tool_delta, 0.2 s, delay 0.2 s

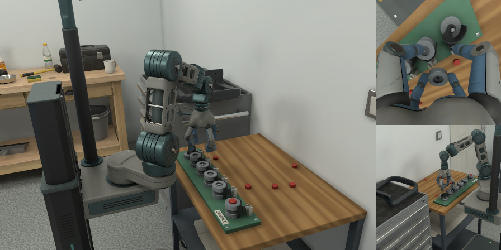R 41 613 1245, 0 100 0, 88 0 48, 76, tips 0 -52 158, 52 0 157, 0 43 158, -44 0 158. Base. Camera 714, -1 39 92, 100 3 0

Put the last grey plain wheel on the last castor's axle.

R568450501501500450485t500499500i500500500m500489497r511500497 B500500500
